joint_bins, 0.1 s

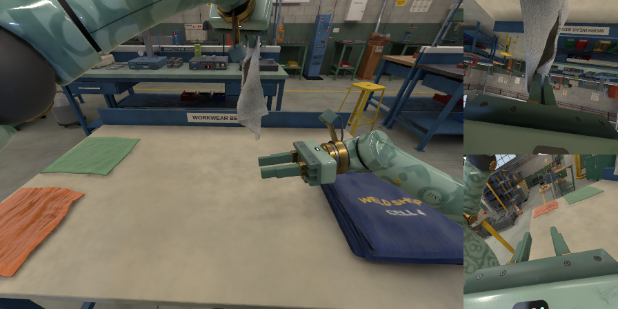R joints 72 50 -57 105 153 -56 -38, 504 -72 1036, 0 99 -17, 98 -3 -18, 39. L joints 127 2 -84 55 89 -73 -119, 720 -46 1247, 82 -28 -50, 34 94 3, 3. Torso joints 237. Base. Head 0 36. Camera 199 0 1287, 81 0 -58, 0 -100 0

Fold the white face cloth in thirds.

124 128 132 129 126 129 126 91 128 133 128 135 128 127 131 3 128 128 128 128 128 128
